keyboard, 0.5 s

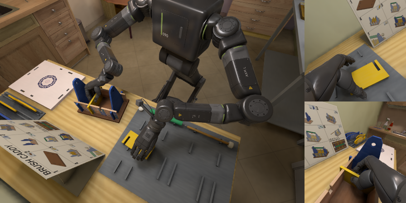R -335 644 459, -16 89 -42, -98 -12 13, 2, tips 15 36 124, 21 54 125, 4 52 125, -13 49 122, -28 51 110. L -61 649 216, -17 98 9, 54 2 84, 96, tips 15 12 123, 21 -105 124, 4 -106 126, -13 -106 122, -28 -104 103. Base. Camera 720, -1 82 57, 100 1 0

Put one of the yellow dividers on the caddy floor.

R> x2 thumb -2 -22 13 index 1 13 7 middle 0 6 4 ring -1 5 2 L> d1 f18 s1 thumb 0 -4 1 index 0 5 1 middle 0 3 0 ring -1 4 0 little 0 3 2
